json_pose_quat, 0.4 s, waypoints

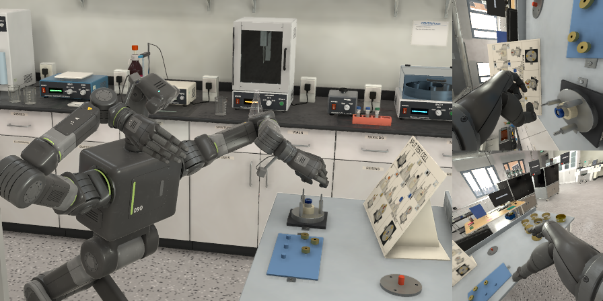R 363 -137 375, 52 63 -58, 82 -56 13, 96, tips 15 -12 123, 21 106 124, 4 106 125, -13 107 122, -28 104 102. L 446 415 141, 6 68 -73, -100 7 -1, 15, tips 17 -26 106, 18 -68 108, 7 -43 74, -10 -40 66, -21 -39 59. Base. Camera 1391 -1211 819, -60 74 -29, 77 63 1
{"right": {"position": [0.363, -0.137, 0.375], "rotation": [0.161, -0.771, -0.441, -0.431], "gripper": 0.096, "thumb": [0.015, -0.012, 0.123], "index": [0.021, 0.106, 0.124], "middle": [0.004, 0.106, 0.125], "ring": [-0.013, 0.107, 0.122], "little": [-0.028, 0.104, 0.102]}, "left": {"position": [0.446, 0.415, 0.141], "rotation": [0.272, -0.635, 0.680, 0.247], "gripper": 0.015, "thumb": [0.017, -0.026, 0.106], "index": [0.018, -0.068, 0.108], "middle": [0.007, -0.043, 0.074], "ring": [-0.010, -0.040, 0.066], "little": [-0.021, -0.039, 0.059]}, "base": [0.000, 0.000, 0.000]}

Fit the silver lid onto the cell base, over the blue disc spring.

{"right": {"position": [0.371, -0.139, 0.372], "rotation": [0.163, -0.772, -0.441, -0.429]}, "left": {"position": [0.452, 0.414, 0.139], "rotation": [0.267, -0.634, 0.681, 0.251], "middle": [0.007, -0.044, 0.073]}, "base": [0.051, -0.012, -0.186]}
